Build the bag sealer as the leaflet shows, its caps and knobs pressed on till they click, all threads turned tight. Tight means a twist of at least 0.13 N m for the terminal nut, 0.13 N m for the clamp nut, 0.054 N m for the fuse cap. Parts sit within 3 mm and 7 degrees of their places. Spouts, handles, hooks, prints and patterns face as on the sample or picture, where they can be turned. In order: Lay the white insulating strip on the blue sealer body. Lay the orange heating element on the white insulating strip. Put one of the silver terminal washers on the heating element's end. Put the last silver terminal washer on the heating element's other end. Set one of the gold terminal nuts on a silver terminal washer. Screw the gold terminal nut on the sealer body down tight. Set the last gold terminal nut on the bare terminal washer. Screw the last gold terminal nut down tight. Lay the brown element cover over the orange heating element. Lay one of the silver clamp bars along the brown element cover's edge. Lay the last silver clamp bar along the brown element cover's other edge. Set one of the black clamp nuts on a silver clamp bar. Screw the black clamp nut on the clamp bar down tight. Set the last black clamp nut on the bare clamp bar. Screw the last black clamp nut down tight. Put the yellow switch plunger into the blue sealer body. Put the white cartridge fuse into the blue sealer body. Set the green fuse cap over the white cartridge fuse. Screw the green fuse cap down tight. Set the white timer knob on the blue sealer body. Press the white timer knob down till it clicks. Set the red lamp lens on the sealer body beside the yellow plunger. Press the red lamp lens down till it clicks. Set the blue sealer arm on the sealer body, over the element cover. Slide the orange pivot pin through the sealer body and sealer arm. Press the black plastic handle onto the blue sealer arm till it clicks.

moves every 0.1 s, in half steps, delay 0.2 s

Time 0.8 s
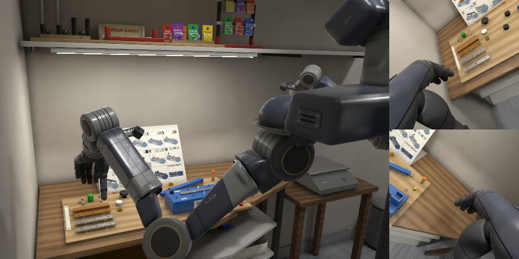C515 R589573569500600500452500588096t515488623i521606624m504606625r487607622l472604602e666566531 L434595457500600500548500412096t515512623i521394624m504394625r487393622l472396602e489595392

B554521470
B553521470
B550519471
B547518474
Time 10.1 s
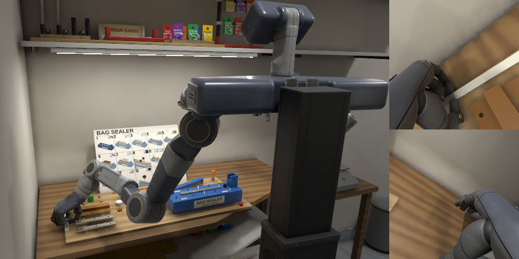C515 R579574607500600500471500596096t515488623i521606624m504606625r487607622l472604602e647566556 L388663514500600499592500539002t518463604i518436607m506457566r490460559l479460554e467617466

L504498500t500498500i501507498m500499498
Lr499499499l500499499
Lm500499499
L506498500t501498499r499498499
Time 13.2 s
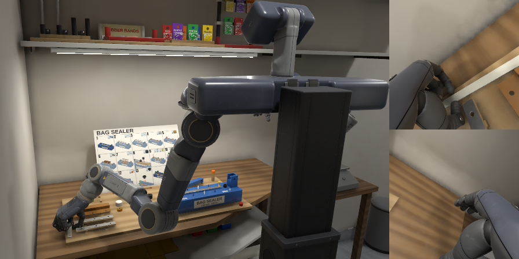C515 R579574607500600500471500596096t515488623i521606624m504606625r487607622l472604602e647566556 L394662504500600499592500539008t518468606i518436608m506455563r490457556l478458551e477622461

hold
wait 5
L500480500
L498460506
L491458522500504500500t500501500i500501500m500501505r500501502l500500502
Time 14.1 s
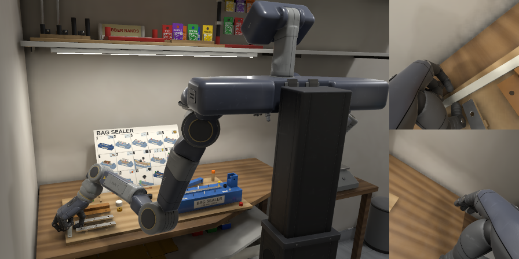C515 R580574607500600500471500596096t515488623i521606624m504606625r487607622l472604602e647566556 L394662504500600499592500539011t518470606i517433608m506455563r490457556l478458551e477622461

L485468537t499502500m500501506r500502506l500501504
L482488541502504500500m500500506r500501504l501502506e461480515
L485504535m500500506r501503504l500501503
L491512524500502500500m500501505r501502504l500500502
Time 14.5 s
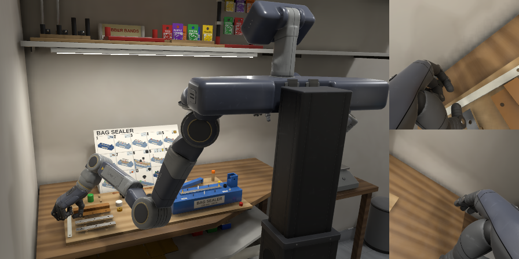C515 R580574607500600500471500596096t515488623i521606624m504606625r487607622l472604602e647566556 L391654510500600500593500537011t518471606i517434608m506456568r490459559l478459554e471619464

L495512514m500501504l500500502
L498508504m500500502r500499504l501501503
hold
Lm500500501
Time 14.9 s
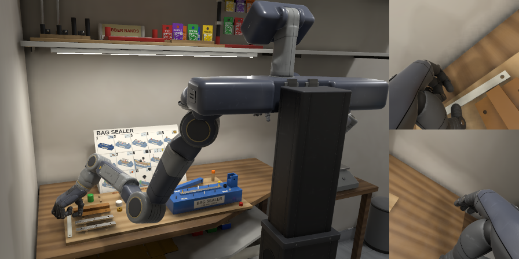C515 R579574607500600500471500596096t515488623i521606624m504606625r487607622l472604602e647566556 L389657515500600500593500536011t517472606i517434608m506457573r491461564l478460557e467617466

hold
L502500498
L502512496502502500500
L502526496
L502528496
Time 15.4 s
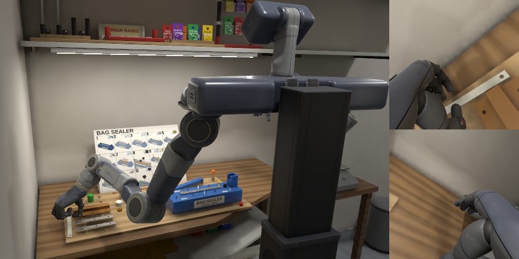C515 R579574607500600500471500596096t515488623i521606624m504606625r487607622l472604602e647566556 L389657515500600500593500536011t517472606i517434608m506457574r490460566l479461559e467617466

L500520498
L500510498
hold
Li500499501
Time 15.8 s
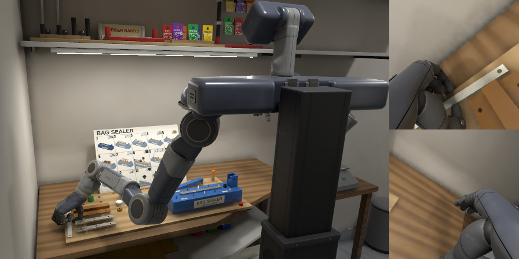C515 R580574607500600500471500596096t515488623i521606624m504606625r487607622l472604602e647566556 L389662514500600501594500535011t517472606i518435607m506457574r490460566l479461559e469618466

hold
Lt500496500i500503501
Li500504501
hold
Lt500497500i500505500
hold
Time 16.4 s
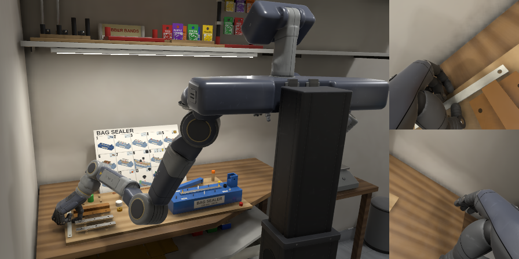C515 R580574607500600500471500596096t515488623i521606624m504606625r487607622l472604602e647566556 L389662514499600501594500535008t517469606i518436607m506457574r490460566l479461559e469618466

Li500505500
Lt500498500i500505500
hold
Lt501498500i501505500
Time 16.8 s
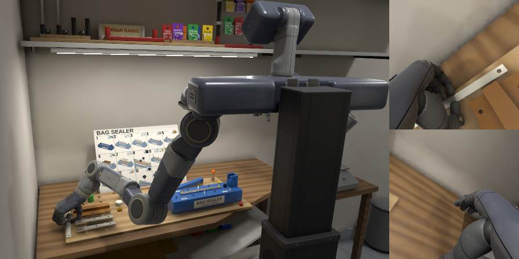C515 R579574607500600500471500596096t515488623i521606624m504606625r487607622l472604602e647566556 L388662514499600501594501535004t517466606i518439607m506457574r490460566l479461559e469618466

Lt501500499i501501499
Lt501498498i501504498m500500498r500500498l500500499
Lt501495497i501505497m500500497r500500497l500500497
Lm500500497l501500497
Li500506498m500500497r500500497
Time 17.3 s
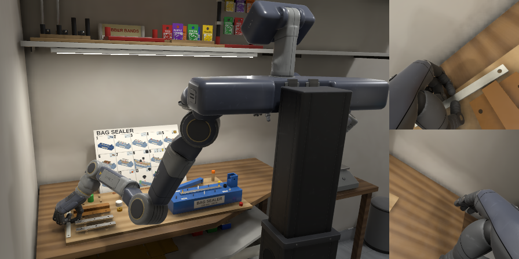C515 R580574607500600500471500596096t515488623i521606624m504606625r487607622l472604602e647566556 L389662514499600501594500535003t518466606i519441607m506457574r490460566l479461559e469618466

Lm500500497r500500497l501499498
Li501506498m500500497l500500498
Lt500494498m500500497r499500497l500500498
Lm500500497l500500498
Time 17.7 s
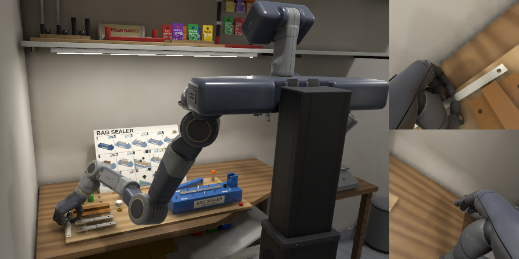C515 R580574607500600500471500596096t515488623i521606624m504606625r487607622l472604602e647566556 L389662514499600501594500535002t518466606i518441607m506457570r491460562l479460556e469618466

Lm500500497r500499497l500499498
hold
L504502498m500499497r500499498l500499498
L504496498
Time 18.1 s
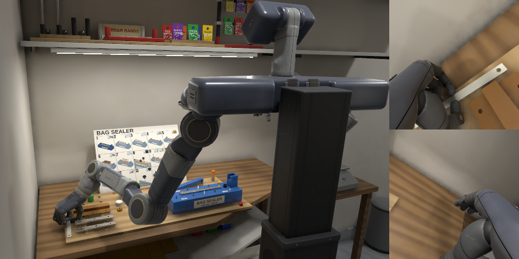C515 R580574607500600500471500596096t515488623i521606624m504606625r487607622l472604602e647566556 L389662514499600501594501535002t518466606i519441608m506457566r490460559l479460553e469618466

L504478498500506500500
L502454500500512500500t501494497m500499499r500499499l500499499
L502428500498518500500
L510414500498524500500e484492487
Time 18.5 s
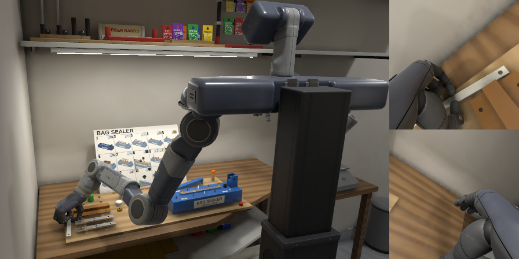C515 R579574607500600500471500596096t515488623i521606624m504606625r487607622l472604602e647566556 L389660514500600501594500533003t517466607i519441608m506456563r490459557l478459551e469618465

L542428512498528498500i501507497r499498499
L575452525498530498500
L591472533500530500500
L595482536500530500500
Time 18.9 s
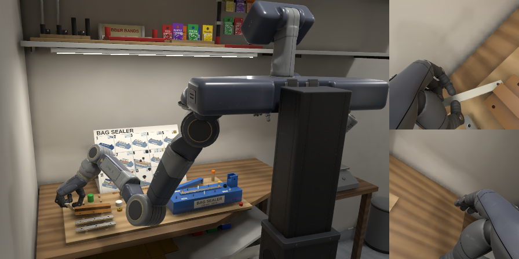C515 R579574607500600500471500596096t515488623i521606624m504606625r487607622l472604602e647566556 L393644516500600499599500517003t518466607i519441608m506455563r490458556l478458551e468618463

L595486534498530500500e538516495
L595488534498530500500e534512495
L593492531498528498500
L595494534498530498500
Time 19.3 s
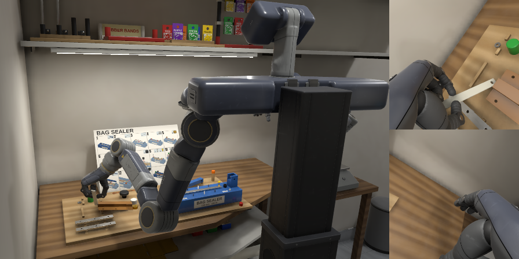C515 R580574607500600500471500596096t515488623i521606624m504606625r487607622l472604602e647566556 L414639524499600498600501493003t518467607i519442608m506455563r490457556l478458551e478622462

L595494536498530500500
L595494536500530500500
L595496534500530500500
L595498534498530500500e520504499
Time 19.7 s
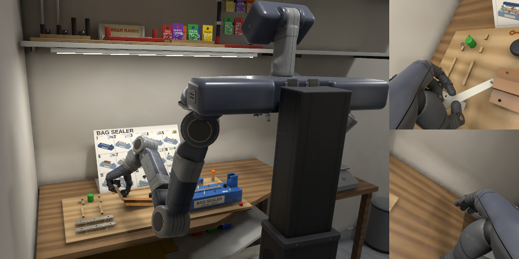C515 R580574607500600500471500596096t515488623i521606624m504606625r487607622l472604602e647566556 L435638531499600497596500471004t518467607i519442608m506455563r490457556l478458550e487625462

L593498533498530500500e510502500
L593498533500528500500t500492496e506502504
L595498532500528500500i500502499
L591500531498528500500t499502502i499500502m500502512r500503510l501503509
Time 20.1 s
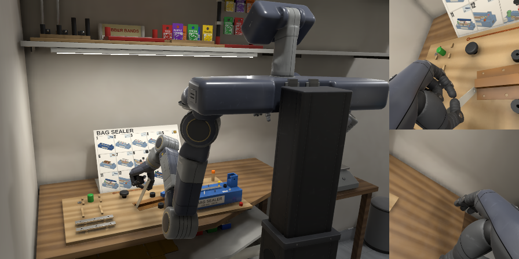C515 R580574607500600500471500596096t515488623i521606624m504606625r487607622l472604602e647566556 L456637540497600496586501449000t518462604i519447606m506455562r490456556l478458550e493626462

L555500520500518498500t499500502i500502502
L516500505500506498500t500498502
Lt500496501r500500503
Lt500501500i500501500
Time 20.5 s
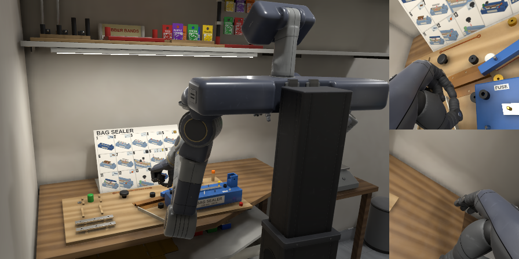C515 R580574607500600500471500596096t515488623i521606624m504606625r487607622l472604602e647566556 L474637546496600496575500434000t518461605i519447607m506457571r490459563l479461557e492626463

L498502496500504500500t500500499
L496508488500518500500t500504500i499496500
L495512482502532498500t500508501i499490500
L493512480502536498500t500511501i498487500
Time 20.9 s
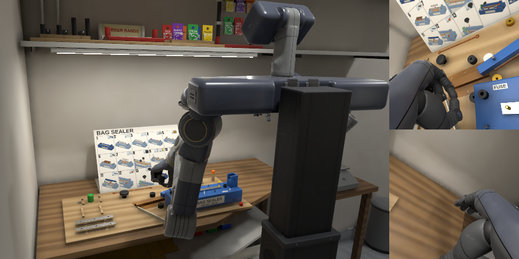C515 R580574607500600500471500596096t515488623i521606624m504606625r487607622l472604602e647566556 L474637546496600496574500433000t517461607i519448608m506457574r490459566l479461559e493626463

L491512480502536500500
L491514482502536500500t500504499
L491514482500536500500
L491514482500536500500
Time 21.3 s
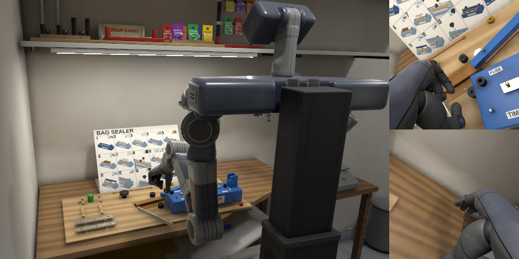C515 R580574607500600500471500596096t515488623i521606624m504606625r487607622l472604602e647566556 L472640542497600498555500416010t517471607i518436608m506457574r490459566l479461559e513627459

L493514480502536500500
L493514480502538500500
L493516482500538498500
L491516482498536498500
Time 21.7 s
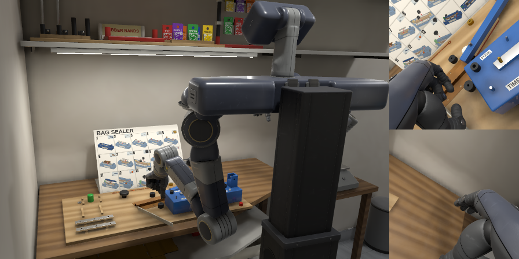C515 R580574607500600500471500596096t515488623i521606624m504606625r487607622l472604602e647566556 L470643539497600499530500405011t517472606i517434608m506457574r490459566l479461559e520626459

L491514480500536500500
L491514480500536500500
L493516482500536498500
L493516482500536498500
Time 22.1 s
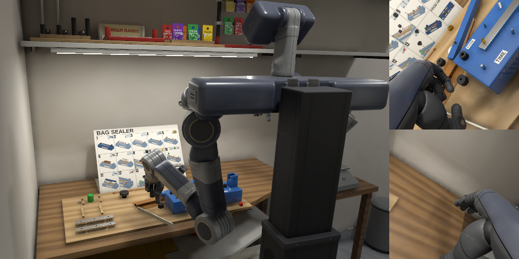C515 R580574607500600500471500596096t515488623i521606624m504606625r487607622l472604602e647566556 L469647535497600500501500400011t517472606i517434608m506457574r490459566l479461559e518626460

L491514482500536498500
L491514482500536498500
L493516484498536500500
L495516484498536500500
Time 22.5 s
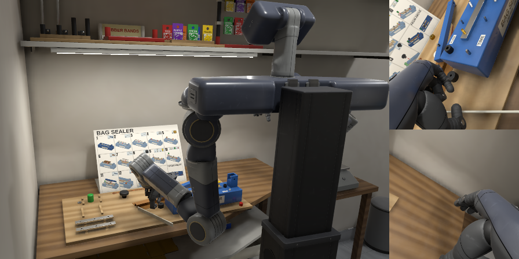C515 R580574607500600500471500596096t515488623i521606624m504606625r487607622l472604602e647566556 L467650532499600501474501404011t517472606i517434608m506457574r490459566l479461559e511627461

L495516484500534498500
L495516486500534498500
L494514490500528500500
L498508494500514500500
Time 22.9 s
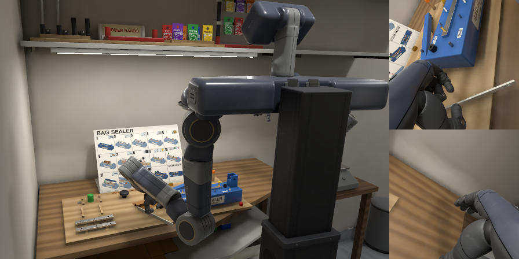C515 R580574607500600500471500596096t515488623i521606624m504606625r487607622l472604602e647566556 L466654528500600500448500414011t517472606i517434608m506457574r490459566l479461559e503627461

L500502496
hold
L500500498500500500500
hold
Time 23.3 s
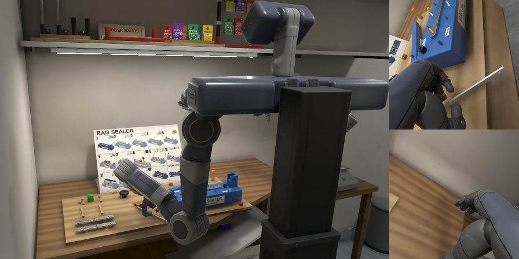C515 R580574607500600500471500596096t515488623i521606624m504606625r487607622l472604602e647566556 L465656527500600500437500422011t517472606i517434608m506457574r490459566l479461559e500627461

L500502498
L500508498
L500514498
L500514498
L498512496
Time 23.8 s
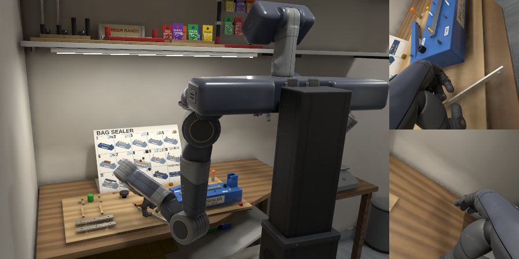C515 R580574607500600500471500596096t515488623i521606624m504606625r487607622l472604602e647566556 L465657527500600500437500422011t517472606i517434608m506457574r490459566l479461559e500627461

L496508494
L496504494
L496502494
L496500492
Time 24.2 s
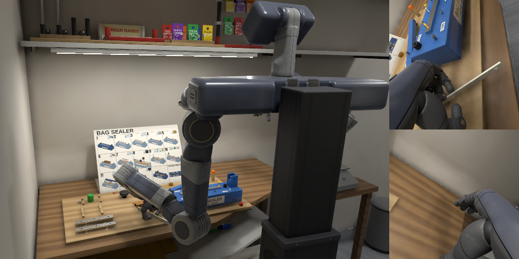C515 R580574607500600500471500596096t515488623i521606624m504606625r487607622l472604602e647566556 L465660526500600500437500422011t517472606i517434608m506457574r490459566l479461559e501627461

L496498492
L496498494
hold
hold
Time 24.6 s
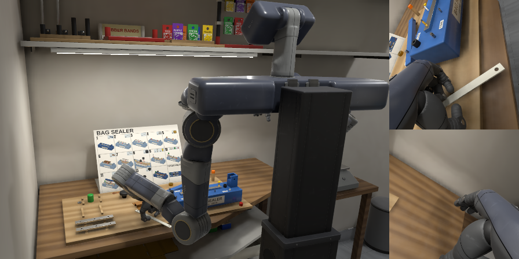C515 R580574607500600500471500596096t515488623i521606624m504606625r487607622l472604602e647566556 L464660525500600500437500422011t517472606i517434608m506457574r490459566l479461559e501627461

L494500512
L487502526e458496494
L489510522e466496495
L494514510
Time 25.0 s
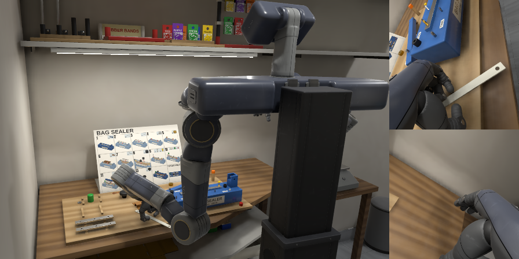C515 R580574607500600500471500596096t515488623i521606624m504606625r487607622l472604602e647566556 L463660526500600500437500422011t517472606i517434608m506457574r490459566l479461559e499627461

L500508504500500500500
Li500499500
hold
Li500498501
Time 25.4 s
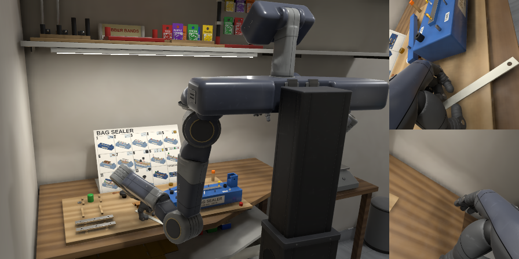C515 R580574607500600500471500596096t515488623i521606624m504606625r487607622l472604602e647566556 L461662530500600500437500422011t517472606i518435607m506457574r490459566l479461559e495627460

Lt500496500i500503501
Lt500495500i500504501
hold
Lt500497500i500505500
hold
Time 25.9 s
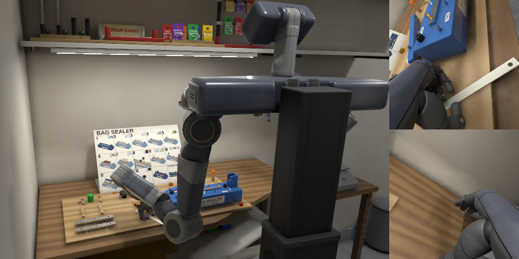C515 R580574607500600500471500596096t515488623i521606624m504606625r487607622l472604602e647566556 L461662530500600500437500422007t518468606i518437608m506457574r490459566l479461559e495627460

Lt500498500i501505500
Lt500498500i501505500
Lt500498500
Lt500500499i500502499
Lt501496497i501505497m500500497r500500498l500500498
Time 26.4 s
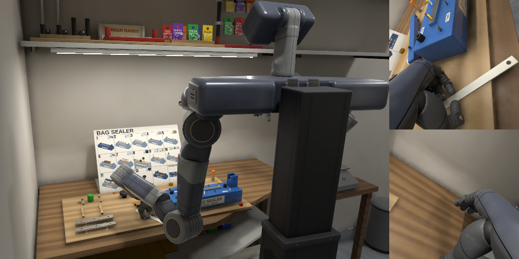C515 R580574607500600500471500596096t515488623i521606624m504606625r487607622l472604602e647566556 L461662530500600500437500422002t518466607i518441608m506457574r490459566l479461559e495627460

Lt501492495i502508495r500500497
Li502509495m500500497l501500497
Lt500490495i501510495m500500497r500500497
Lm500500497r500500497l501499497
Lm500500497
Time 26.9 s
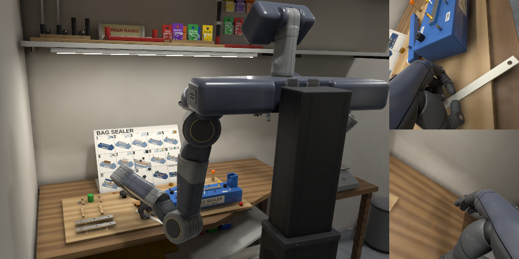C515 R580574607500600500471500596096t515488623i521606624m504606625r487607622l472604602e647566556 L461662530500600500437500422002t518466606i519441607m506457571r490459563l479461557e495627460

Lt501490495m500500497r500500497l500500498
Lm500500497l500500498
Lm500500497r500499497l500500498
hold
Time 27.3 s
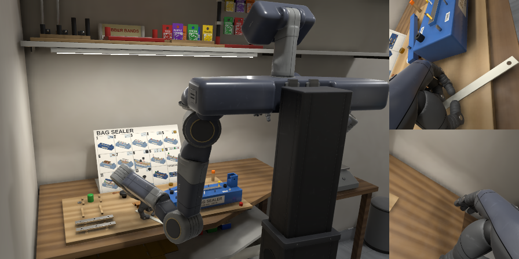C515 R580574607500600500471500596096t515488623i521606624m504606625r487607622l472604602e647566556 L461662530500600500437500422002t517466606i518441607m506457567r490460560l479460554e495627460

Lm500499498r500499498l500499498
L498500496
L498498496
L498490498m500499499r500499499l500499499
L500480498
L502472498
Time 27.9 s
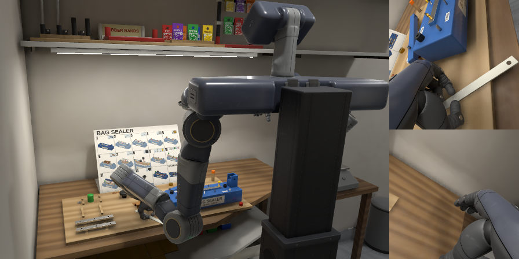C515 R580574607500600500471500596096t515488623i521606624m504606625r487607622l472604602e647566556 L461662530500600500437500422003t518466606i518441607m506456564r490459557l478459551e495627460

L502470498
L500480498
hold
hold
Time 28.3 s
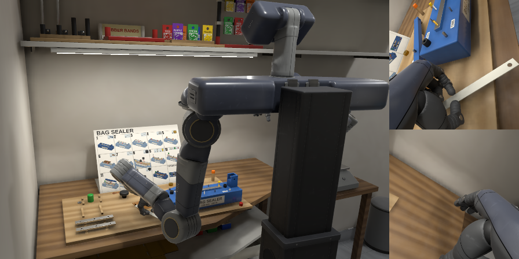C515 R580574607500600500471500596096t515488623i521606624m504606625r487607622l472604602e647566556 L461657530500600500437500422003t518466606i518441608m506455563r490458556l478458551e493626460

hold
L508478502500490500500
L518458509500480500500
L531456517502472502500
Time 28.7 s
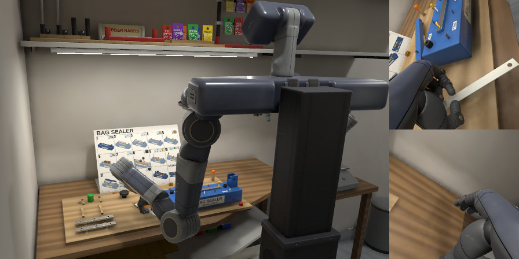C515 R580574607500600500471500596096t515488623i521606624m504606625r487607622l472604602e647566556 L461655530500600500438500421003t518466606i518441608m506455563r490458556l478458551e493626460

L543462524502466502500
L551466528502464502500
L555472532502464502500
L555476532500464502500
